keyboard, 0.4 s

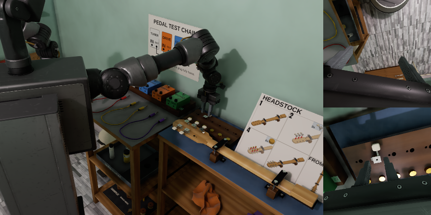R 261 759 1182, 0 100 -1, 71 0 -71, 32. L -476 618 1104, 0 100 0, -94 0 -33, 110. Base. Camera 829, 2 53 85, 100 -3 0

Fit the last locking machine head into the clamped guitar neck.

R> f2
